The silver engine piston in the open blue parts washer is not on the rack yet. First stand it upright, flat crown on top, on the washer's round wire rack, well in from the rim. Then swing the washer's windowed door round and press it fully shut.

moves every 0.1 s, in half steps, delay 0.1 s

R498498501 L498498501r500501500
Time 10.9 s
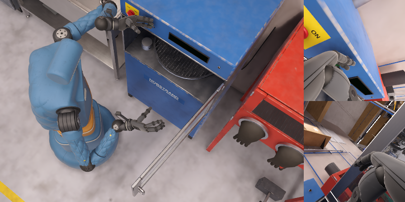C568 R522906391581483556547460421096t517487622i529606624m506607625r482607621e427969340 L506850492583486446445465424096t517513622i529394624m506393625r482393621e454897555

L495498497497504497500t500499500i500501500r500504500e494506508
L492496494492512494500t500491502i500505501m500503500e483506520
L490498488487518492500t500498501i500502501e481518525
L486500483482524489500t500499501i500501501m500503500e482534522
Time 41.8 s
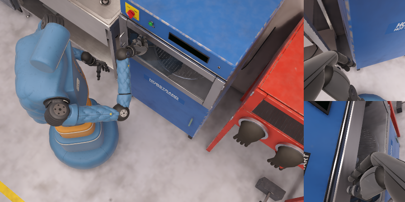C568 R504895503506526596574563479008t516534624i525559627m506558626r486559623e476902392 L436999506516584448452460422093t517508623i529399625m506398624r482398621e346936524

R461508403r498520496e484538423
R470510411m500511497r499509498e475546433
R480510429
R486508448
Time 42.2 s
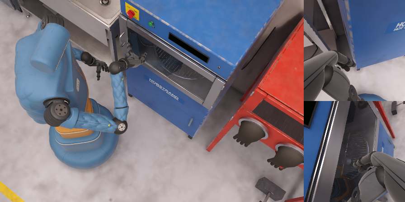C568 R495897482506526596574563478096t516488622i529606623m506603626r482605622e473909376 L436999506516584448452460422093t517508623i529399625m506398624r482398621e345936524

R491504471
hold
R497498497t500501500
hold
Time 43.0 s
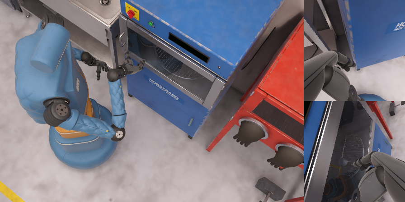C568 R494899475506526596574563479096t517488622i529607623m506607625r482607621e471911369 L436999506516584448452460422093t517508623i529399625m506398624r482398621e345936524

hold
hold
hold
hold
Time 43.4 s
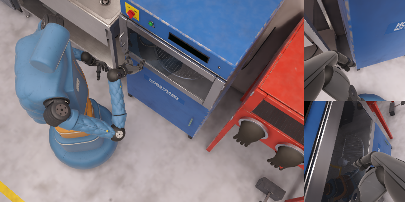C568 R494899475506526596574563479096t517488622i529607623m506607625r482607621e471911369 L436999506516584448452460422093t517508623i529399625m506398624r482398621e345936524

hold
hold
hold
hold
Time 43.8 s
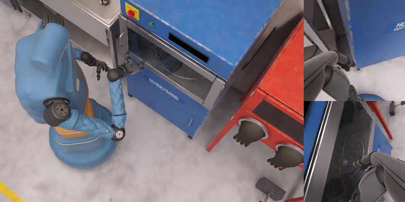C568 R494899475506526596574563479096t517488622i529607623m506607625r482607621e471911369 L436999506516584448452460422093t517508623i529399625m506398624r482398621e345936524

done
